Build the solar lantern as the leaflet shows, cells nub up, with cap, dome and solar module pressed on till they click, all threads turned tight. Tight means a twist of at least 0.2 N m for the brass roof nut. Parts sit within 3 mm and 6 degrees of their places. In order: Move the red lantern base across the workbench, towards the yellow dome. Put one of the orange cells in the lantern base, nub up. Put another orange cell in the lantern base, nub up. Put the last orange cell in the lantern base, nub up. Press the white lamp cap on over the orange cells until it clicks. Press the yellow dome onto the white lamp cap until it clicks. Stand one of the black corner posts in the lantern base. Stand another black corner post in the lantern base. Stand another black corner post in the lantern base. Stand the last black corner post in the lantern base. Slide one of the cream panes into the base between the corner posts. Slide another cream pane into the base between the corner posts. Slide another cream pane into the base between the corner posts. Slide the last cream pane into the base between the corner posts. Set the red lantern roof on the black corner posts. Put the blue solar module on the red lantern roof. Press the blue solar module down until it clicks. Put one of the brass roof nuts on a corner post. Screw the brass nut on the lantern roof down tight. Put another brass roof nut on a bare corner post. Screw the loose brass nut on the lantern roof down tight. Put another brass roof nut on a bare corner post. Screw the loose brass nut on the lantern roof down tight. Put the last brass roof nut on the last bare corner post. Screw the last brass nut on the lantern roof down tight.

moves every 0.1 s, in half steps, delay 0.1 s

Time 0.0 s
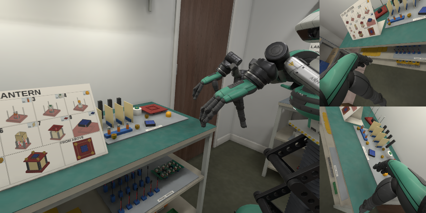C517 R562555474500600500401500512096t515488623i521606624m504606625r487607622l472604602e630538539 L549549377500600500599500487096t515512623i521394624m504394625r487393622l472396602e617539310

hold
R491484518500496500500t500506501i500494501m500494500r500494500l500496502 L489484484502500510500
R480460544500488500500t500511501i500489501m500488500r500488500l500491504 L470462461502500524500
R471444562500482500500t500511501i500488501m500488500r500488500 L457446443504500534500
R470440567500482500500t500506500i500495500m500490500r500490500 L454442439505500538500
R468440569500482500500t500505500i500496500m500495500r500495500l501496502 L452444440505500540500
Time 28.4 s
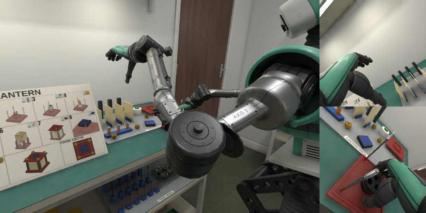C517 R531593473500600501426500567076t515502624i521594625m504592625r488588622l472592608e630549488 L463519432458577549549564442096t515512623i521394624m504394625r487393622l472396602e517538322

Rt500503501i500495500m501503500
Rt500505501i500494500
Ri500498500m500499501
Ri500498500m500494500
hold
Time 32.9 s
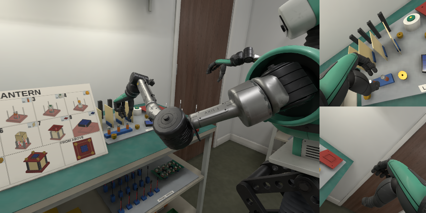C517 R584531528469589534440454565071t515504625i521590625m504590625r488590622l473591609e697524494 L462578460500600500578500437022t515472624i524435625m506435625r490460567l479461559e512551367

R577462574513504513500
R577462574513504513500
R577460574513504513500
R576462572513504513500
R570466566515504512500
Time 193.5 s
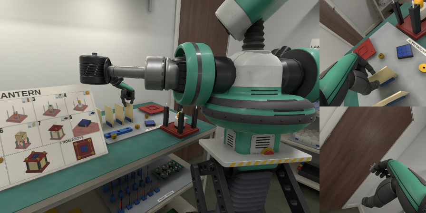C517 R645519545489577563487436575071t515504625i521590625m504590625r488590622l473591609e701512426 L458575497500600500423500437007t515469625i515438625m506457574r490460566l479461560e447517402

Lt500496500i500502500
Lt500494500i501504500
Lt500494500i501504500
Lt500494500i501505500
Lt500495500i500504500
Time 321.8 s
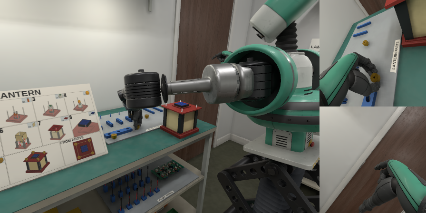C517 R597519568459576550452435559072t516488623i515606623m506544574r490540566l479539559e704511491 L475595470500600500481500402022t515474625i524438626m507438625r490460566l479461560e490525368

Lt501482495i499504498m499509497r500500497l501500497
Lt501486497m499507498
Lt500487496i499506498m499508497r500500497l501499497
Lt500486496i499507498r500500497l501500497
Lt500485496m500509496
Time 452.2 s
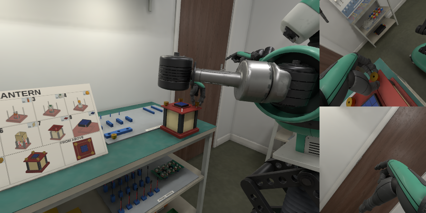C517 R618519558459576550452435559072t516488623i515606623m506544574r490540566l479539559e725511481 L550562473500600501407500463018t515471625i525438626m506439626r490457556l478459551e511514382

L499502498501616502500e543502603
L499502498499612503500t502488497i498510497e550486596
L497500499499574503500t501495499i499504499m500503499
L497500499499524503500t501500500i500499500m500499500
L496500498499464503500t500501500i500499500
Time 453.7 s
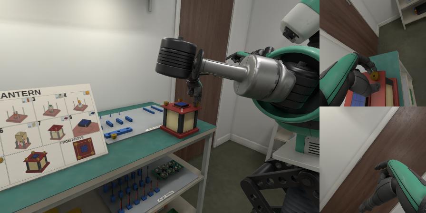C517 R618519558459576550452435559072t516488623i515606623m506544574r490540566l479539559e725511481 L549563473499600499468499405030t515475625i524431625m506431625r490460564l478461556e511504372

L504500500500412500500r500500501l501500502e503488517
Re500500500 L503500501500404500500e505506539
L501500502500396500500r500500501
L501498502501390502500l500500501
L504498500499386503500t500494499i500504500m500504500l500500501e534478601
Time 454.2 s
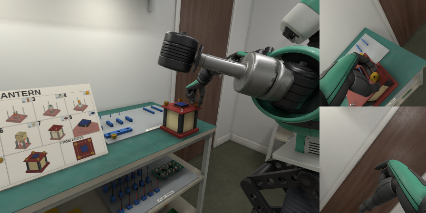C517 R618519558459576550452435559072t516488623i515606623m506544574r490540566l479539559e725511481 L549562473501600500560500420029t515475625i524431625m506431625r490460566l479461559e514499383

L504500500498386501500
L503500501498404501500t500499500i500505500m500504500
L503500501498450501500i500505500m500504500
L500500500498506501500i500505500m500504500
L499500498498562501500i500505500m500504500e480492454
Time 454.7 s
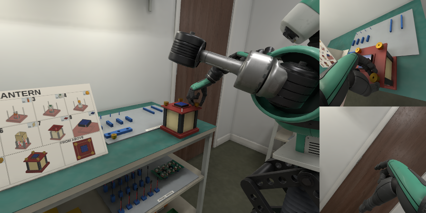C517 R618519558459576550452435559072t516488623i515606623m506544574r490540566l479539559e725511481 L550562473500600501595500470022t514474625i524438625m506437625r490460566l478461559e520498399

L501500497500598500500i500505500m500504500
L501498497502614499500t500494499i499501500m501500500
L501500497502614499500t500488497i499504498m500502499r500500497l501500498e467524406
L501498497503608501500t500483496i498507497m500504498
L502498499502602499500i498509497m500505498r500500497l501500497e486506438
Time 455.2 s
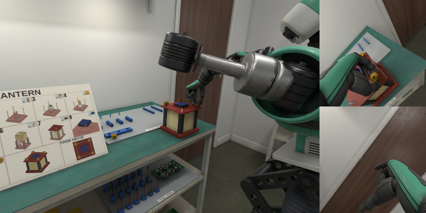C517 R618519558459576550452435559072t516488623i515606623m506544574r490540566l479539559e725512481 L549563473499600499529499404019t515472624i524437626m506439625r490460564l479461558e512501376

L500498500502596499500i498511496m500506497r500500497
L500496500503590498500i498512496r500500497l501500498
L500498500503586498500r500500497l500500498
L500496500502586499500r500500497l500500498e494550513
L499496498502588499500
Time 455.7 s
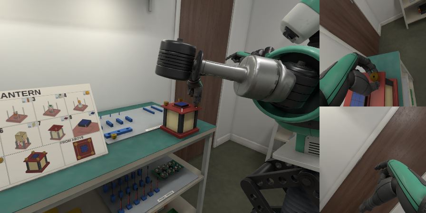C517 R618519558459576550452435559072t516488623i515606623m506544574r490540566l479539559e725511481 L550563473499600499450499413018t515471624i524437626m506439625r490460560l479461554e510508373

L498498497501596497500t501487496r500499497l500499498
L499498498502608499500
L499498498502614499500
L499498498500616500500t501488497i498513496m500507497r500499498l500499499e533514599
L499498498500616500500e543498603
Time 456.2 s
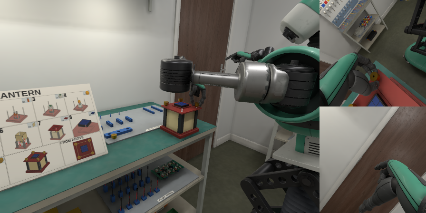C517 R618519558459576550452435559072t516488623i515606623m506544574r490540566l479539559e725511481 L550563473499600501402500480018t514470624i524436626m506438625r490459558l478460552e512516386

L498498497500614500500e550488599
L498498497499582498500t502488497r499498499l500499499
L496496498497538499500
L496498498498510501500
hold
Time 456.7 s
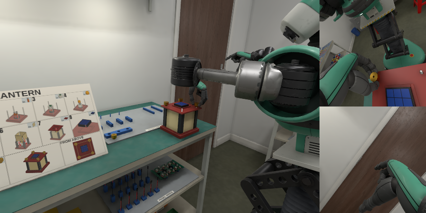C517 R618519558459576550452435559072t516488623i515606623m506544574r490540566l479539559e725511481 L550563473500600500412500547018t513471624i525437626m507438625r490457556l478458551e522515406

hold
Lt504487496
L499500498500500500500
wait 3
L497498499500496500500t503492498i499507498m499504499
L496498498500486500500t500499500i500501500m500501500
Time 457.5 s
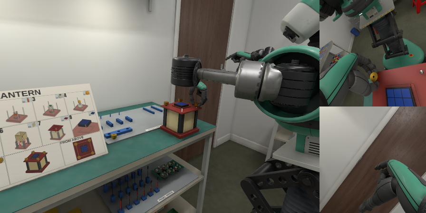C517 R618519558459576550452435559072t516488623i515606623m506544574r490540566l479539559e725511481 L550563473500600500412500547018t514471624i525438626m507439625r489457556l478458551e522515406

L496498498500448500500t500501500i500499500m500499500
L497498499500408500500t500502500i500499500m501499500e458500425
L497498499499388498500t501502500i499498500m500498500
L499496498499384498500t500503500i499498500m500498499e460488398
L499498498502384499500t500503500i499497499m500498499
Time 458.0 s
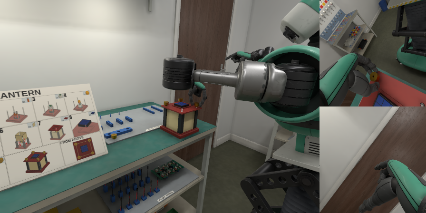C517 R618519558459576550452435559072t516488623i515606623m506544574r490540566l479539559e725511481 L550563473499600499404499473025t514474624i524434626m507434626r489457556l478458551e513515387

L500498500502386499500t500501500i500497499m500498499e480472412
L503496501501396497500e490456429
L504496500502406496500r500501501l500500501
L503498498502412499500t501500500i500499500r500502504l501502503
L502498499502414499500l501503504
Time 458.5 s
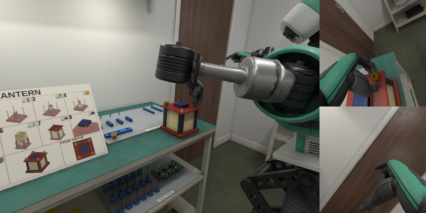C517 R618519558459576550452435559072t516488623i515606623m506544574r490540566l479539559e725511481 L550563473500600499456499410028t514475624i524431625m507432625r490458556l478458551e510507373

L503498501500414500500t501500500i499500500m500499501r500501506l501501503
L503500501498408501500l500500502e504498526
L502500499498398501500l500500502
L500500500500390500500r500500502
L501500502498388501500m500501500r500501503l501501504e527480591
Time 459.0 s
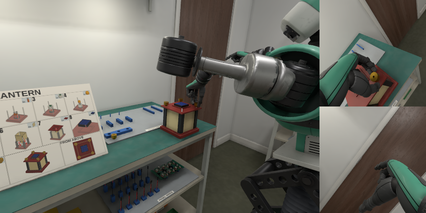C517 R618519558459576550452435559072t516488623i515606623m506544574r490540566l479539559e725511481 L550562472501600500548499412029t515475624i523431625m507431626r490459563l478460556e512502380

L501500502498386501500t500496500i500505500m500506500
L503500501497386502500
L503498498497416502500t500496500i500505500m500506500e537498578
L503500498t501501500i500505500m500506500
L499500498498524501500i500505500m500501499
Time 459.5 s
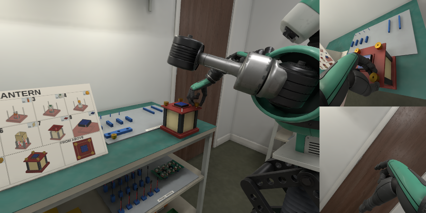C517 R618520558459576550452435560072t516488623i515606623m506544574r490540566l479539559e725511481 L550562473500600500596500471022t514473624i524437625m507437626r490460566l479461560e520500399

L499500498500576500500t501499500i500501500m500503499e472496437
L501500497500606500500t501492499i500502499m499504498l500500499
L503498498500614500500t501486497i499504498m499507498r500500497l500500498
L502502499502614499500t501484496i499507498m499507497l501500497e470522406
L500500500502612499500t500487496i499508497m500508497r500500497
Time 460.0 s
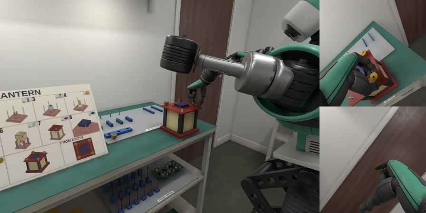C517 R618519558459576550452435559072t516488623i515606623m506544574r490540566l479539559e725510481 L550562473500600499549499413019t516471624i524437625m506438626r490460564l478461558e513501384

L500498500503606498500r500500497l501499497e488510442
L500498500503598498500
L500498500503590498500r500500497l500500498
L500498500502588499500t499487496m500507497r500499497l500500498
L499498498502588499500e497554523
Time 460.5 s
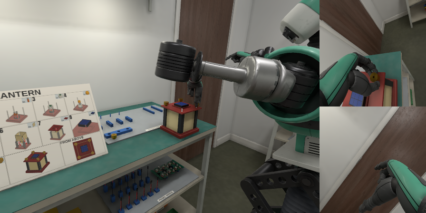C517 R618519558459576550452435559072t516488623i515606623m506544574r490540566l479539559e725511481 L550563473499600500456499410018t516471624i524438625m506439625r490460560l479460554e510507372

L499498498500592500500i498507498r500499498l500499498
L499498498499602498500
L499498498499612498500t499488497r500499498l500499498
L500498500501616497500e529518595
L500498500499616498500
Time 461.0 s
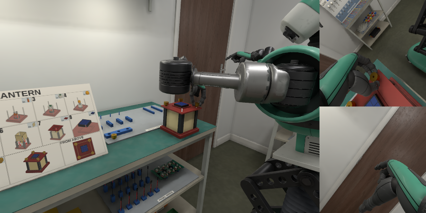C517 R618519558459576550452435559072t516488623i515606623m506544574r490540566l479539559e725511481 L550563473499600500402499482018t515471624i524437625m506438626r490459557l478459551e513517389

L499498498500616500500r500498499l500499500e548490604
L499498498500598500500t499493498i499505498m500505498r500499500
Lt500499500i500501500m500501500r500501500l500501500
L499498498498494501500t500501500i500499500m500499500l500501500
L497498499498438501500t500501500i500498500m500498500r500501500e472498454
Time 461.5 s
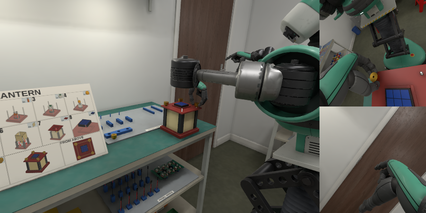C517 R618519558459576550452435559072t516488623i515606623m506544574r490540566l479539559e725511481 L550563473500600500408500540021t515472624i524436625m506437626r490459556l478459551e520516404

L497500499499402498500t500502500i500498500m500498500
L499498498499388498500t500503500i500498500m500498500e456494403
L499498498499386498500i500498500m500498499
L500498500500384500500t500501500i500498500e473478404
L502498499502388499500
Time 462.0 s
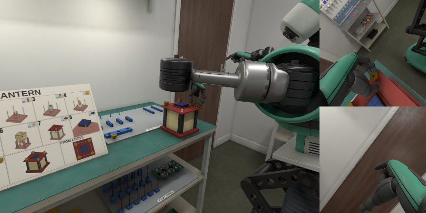C517 R618519558459576550452435559072t516488623i515606623m506544574r490540566l479539559e725511481 L549563473499600499415498448027t515475624i524432625m507433625r490459556l478459551e511514381

L503498498502398499500r500500501
L503498498501408497500m500498500r500500503l501500501e497464455
L503498501502412499500r500501503l501501505
L503500501500412500500m500499500r500501506l501501504e501476490
L502502499500410500500e501510513
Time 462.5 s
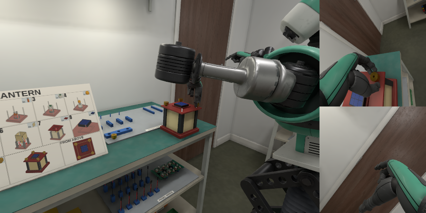C517 R618519558459576550452435559072t516488623i515606623m506544574r490540566l479539559e725511481 L550563473500600499483499401028t515475624i524432625m507431625r490460560l478460555e510506371

L502502499500400500500l500500502
L500502500498390501500r500500502
L499496503498386501500r500500502l500500502
L501498502498386501500t500497500i500504500m500503500r500500503l501501503
L503500501498384504500t500496500i500505500m500505500
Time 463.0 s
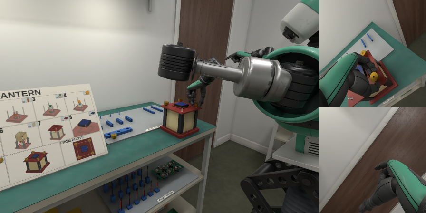C517 R618519558459576550452435559072t516488623i515606623m506544574r490540566l479539559e725511481 L550563473501600501572499430027t515474624i524432626m507432625r490460565l479461558e513506387

L502500499498396504500t500496500i500505500m500505500e540500595
L502500499497440502500t500501500i500506500m500505500
L500500500498492501500i500506500m500505500
L499500498498550501500t501498500i500501500m500501500
L501500497498594501500t501491498i499502498m500503498r500499498l500499499e465498421
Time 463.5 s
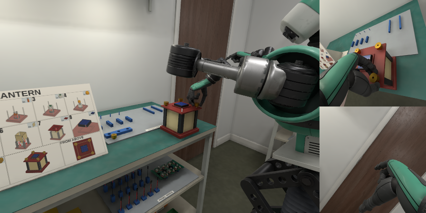C517 R618519558459576550452435559072t516488623i515606623m506544574r490540566l479539559e725511481 L550563473500600500590500457021t515474624i524439626m507438626r490460567l479461559e517507396

L502500496500612500500t501486497i499505498m499504498r500500497l500500498
L501500497502614499500t500485496i498507497m499506497l501500497e470508399
L499498498502614499500i498509497m500507497r500500497l501500497
L499498498502610499500r500500497e488510433
L499498498502602499500r500500497l500500498
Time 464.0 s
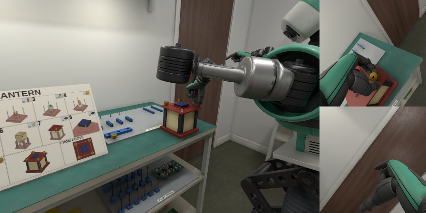C517 R618519558459576550452435559072t516488623i515606623m506544574r490540566l479539559e725511481 L550563473499600499512499401018t515471624i523438625m506438625r491460562l480461556e510508374

L497496499502596499500r500500497l500500498e496510477
L497496499502594499500
L497496499502592499500r500500497l500499498e500518516
L497496499501594497500
L497496499501602497500e509524558
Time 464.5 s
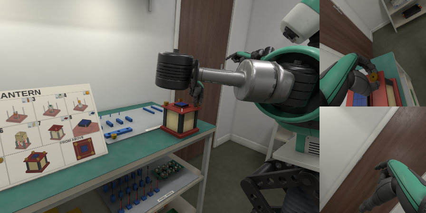C517 R618519558459576550452435559072t516488623i515606623m506544574r490540566l479539559e725511481 L550563473499600499433499426019t516471624i524437625m507437625r491460558l479460553e510513375

L498496501501610497500t498487496r499499499l500499499
L498496501502614499500
L500496500502616499500e535508598
L500496500500616500500t499488497i499510497m499508497r500499499l500499499
L500496500499608498500
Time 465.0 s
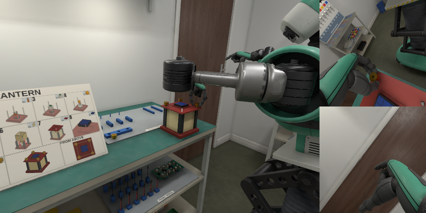C517 R618519558459576550452435559072t516488623i515606623m506544574r490540566l479539559e725511481 L550563473499600501402499518018t514470624i524437625m507437625r490459557l478459552e517517398

L500496500499570498500
Li498509498r500498499
L500496500498506501500
hold
hold
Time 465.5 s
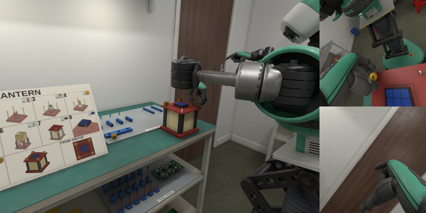C517 R618519558459576550452435559072t516488623i515606623m506544574r490540566l479539559e725511481 L550563473500600500412500547018t514471624i524438626m506437625r490457556l478458551e522517406

hold
hold
L500498500502496499500t500493499i499504499m500504499e497492499
L498498501502486499500t501500500i500500501m500501500
L498498501500448500500t500501500i500499500m500499500
L498498501500410500500t500502499i500499499m500499499e459502427
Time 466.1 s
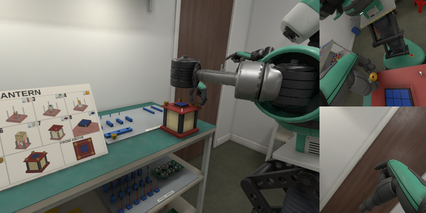C517 R618519558459576550452435559072t516488623i515606623m506544574r490540566l479539559e725511481 L550563473500600500408500539020t514471625i524437627m506436626r490457556l478458551e519517402

L497498499500390500500t500502500i500498499m500498500
L499498498499384498500t500503500i499498500m500498500e460490398
L500498500501384497500i499497500m500496500
L502498499502386499500
L502496499502394499500m500499499e489468430
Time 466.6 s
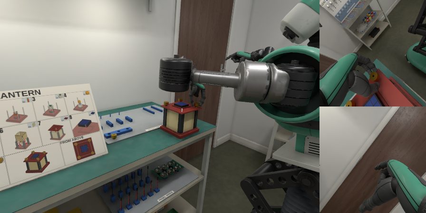C517 R618519558459576550452435559072t516488623i515606623m506544574r490540566l479539559e725511481 L549563473499600499411499454027t514474624i524433626m506433626r490457556l478458551e511515382

L502498499501402497500i500498500r500501502l500501502
L503498501501408497500t501500500i500499499r500501504l500501503
L504500500502410499500r500503505l501503504
L503500498500412500500r500501506l501501505e501500506
L502500499498404501500i500501500l500500503e501518530
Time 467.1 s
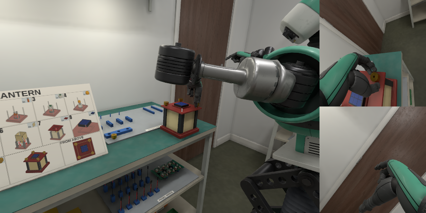C517 R618519558459576550452435559072t516488623i515606623m506544574r490540566l479539559e725511481 L550563473500600500488500401029t515475624i523431625m506432625r490460560l479461555e510507372

L500500500498392501500r500500504l500500503
L500500500499386503500
L501500502499384503500t500498500i500501500m500501500r500500502l501501502e529484599
L501500502498384501500t500495500i500504500m500504500
L502500499497390502500i500504500m500504501l500500501e543486600
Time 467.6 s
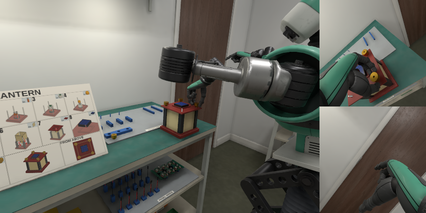C517 R618519558459576550452435559072t516488623i515606623m506544574r490540566l479539559e725511481 L550563473501600501576500435027t515474624i523432625m506432625r490460566l479461559e515507391

L503500498497430502500t501500500i500504500m500504501e535480567
L500498500498482504500i500505500m500504500
L499498498498540501500m500500499e485488467
L501500497499586498500i500505500m500499500
L501500497500610500500t500496499i500501499m500502499
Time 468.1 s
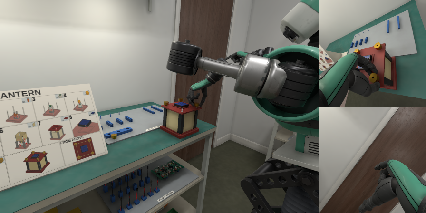C517 R618519558459576550452435559072t516488623i515606623m506544574r490540566l479539559e725511481 L550563473500600500591500460022t515474624i524438626m506437625r490459566l479461560e518504397

L501498497502616499500t500491498i499504498m500505499r500500498l500500499
L501500497502612499500t501486497i499506498m500508498r500500497l501500497
L499498498502608499500t500486497i499508498m500507498e485516428
L500498500502602499500i499509498r500500497l501499497
L500498500503596498500m500507497r500500497l501500497
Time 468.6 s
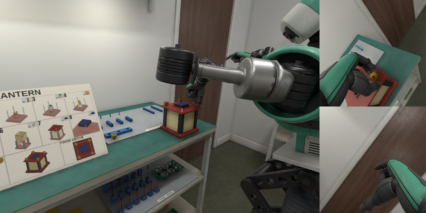C517 R618519558459576550452435559072t516488623i515606623m506544574r490540566l479539559e725511481 L550563473499600499516499401019t516471624i524437626m506438625r490459563l479461557e510508375

L500498500503592498500i498509497l500500498
L497498499502592499500r500500497l500500498e500518512
L497498499502592499500
L498498501502598499500r499499497l500499498e507520551
L500498500499608498500
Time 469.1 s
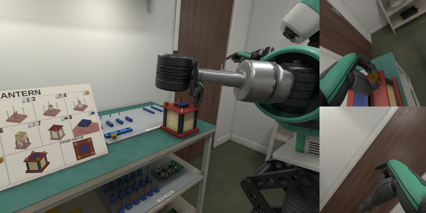C517 R618519558459576550452435559072t516488623i515606623m506544574r490540566l479539559e725511481 L550563473499600500431499428018t516471624i524437626m506438625r491460559l479460554e510514377

L500498500499614498500
L500498500501616497500m500508497r500499498l500499499e532512597
L499498498502616499500
L499498498500614500500t500489497i499508497m500507497r500499499
L500498500498580501500t500495499i500504499m500503499e540496571
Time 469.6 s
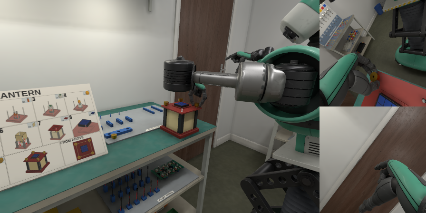C517 R618519558459576550452435559072t516488623i515606623m506544574r490540566l479539559e725511481 L550563473500600501402499521018t516470624i524437626m507437626r490458556l478459552e519517401

L500498500497532499500t501500500i500499500m499500500r500501501l500501501
L499498498498472501500t500501500m500499500
L499498498500420500500t500502500i499498500m500498500e463502438
L499498498500392500500t500502500i500498500m500498500
L499498498499386498500t500504500i500497500m500497500e458494399
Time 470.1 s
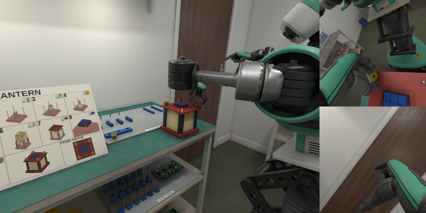C517 R618519558459576550452435559072t516488623i515606623m506544574r490540566l479539559e725511481 L550563473499600500402499520022t516472624i524435626m506435626r490459557l478460552e518517399

L499500498501386497500t500502500i500497500m500497499
L500498500501384497500i500498500e476476409
L502498499501390497500i500499500r500500502l501500502
L503498498502400499500t499500500r500500504l500500503
L503498498502408499500l501501503
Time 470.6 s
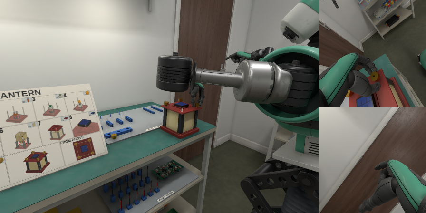C517 R618519558459576550452435559072t516488623i515606623m506544574r490540566l479539559e725511481 L549563473499600499432499427029t516475624i524431626m506432625r490459558l478460553e510513376

L503498498502410499500r500499504l500500502
L502500499500412500500r500499503l500500502e501494502
L502502499498406501500r500500503l500500502e502516527
L501502502498396501500
L501500502500388500500l500500502
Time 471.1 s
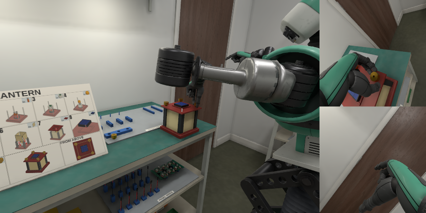C517 R618519558459576550452435559072t516488623i515606623m506544574r490540566l479539559e725511481 L550563472500600499518499402029t515475624i524431626m506431625r490459564l478460557e510510376

L501498502498384501500t500499500i500503499r500501502l501501502e523488593
L503500501498384501500t500495500i500507499m500504500
L502500499498386504500t500495500i500506500e546486608
L502500499498416504500t500499500i500504500m500504500e540480579
L502498499497464502500t500501500i500505500m500505500e519478533
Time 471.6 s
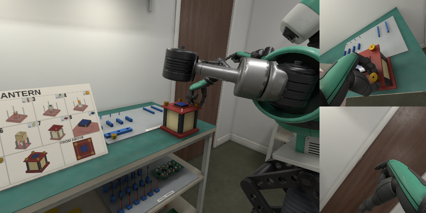C517 R618519558459576550452435559072t516488623i515606623m506544574r490540566l479539559e725511481 L550563473500600501593500463022t515473625i524437626m506435625r490460566l479461560e518507398

L499500498498524501500i500506500
L499500498498576501500t500497500i499501500m500500499
L501500497500606500500t501491498i499502499m500501499r500500499l500499499
L502498496500614500500t501485496i498505497m500503498r500500497l500500497
L501498497502614499500t500484495i499508497m500506498l501500497e473516404
